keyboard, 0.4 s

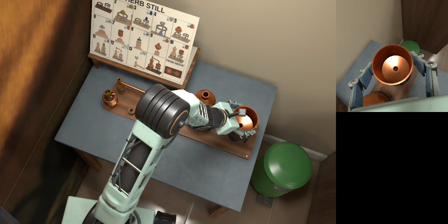R 283 1211 443, 64 73 25, 36 0 -93, 97. Base. Camera 1416, 0 93 36, 100 0 0

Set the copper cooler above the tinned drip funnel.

> d1 f1 z18
